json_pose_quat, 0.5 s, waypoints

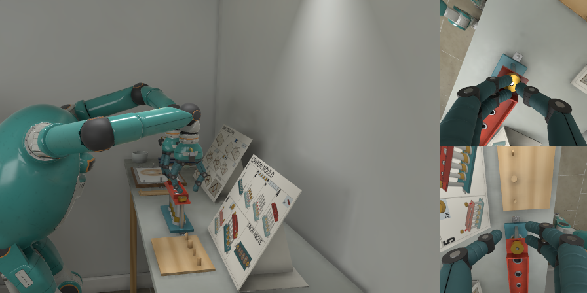R 500 -366 993, 0 1 -100, -100 -6 0, 33, tips 0 -25 145, 12 25 146, -12 24 147. L 483 -79 958, 0 -1 -100, 86 51 -1, 4, tips 0 11 145, 12 -10 146, -12 -10 147. Camera 304 -1698 1392, 21 96 -19, 98 -21 4
{"right": {"position": [0.500, -0.366, 0.993], "rotation": [0.004, -0.727, 0.686, 0.001], "gripper": 0.033, "thumb": [0.000, -0.025, 0.145], "index": [0.012, 0.025, 0.146], "middle": [-0.012, 0.024, 0.147]}, "left": {"position": [0.483, -0.079, 0.958], "rotation": [0.002, 0.497, 0.868, -0.005], "gripper": 0.004, "thumb": [0.000, 0.011, 0.145], "index": [0.012, -0.010, 0.146], "middle": [-0.012, -0.010, 0.147]}}

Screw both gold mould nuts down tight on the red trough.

{"right": {"position": [0.500, -0.365, 0.993]}, "left": {"position": [0.484, -0.079, 0.945], "rotation": [0.000, 0.704, 0.710, -0.003], "index": [0.012, -0.010, 0.147]}}
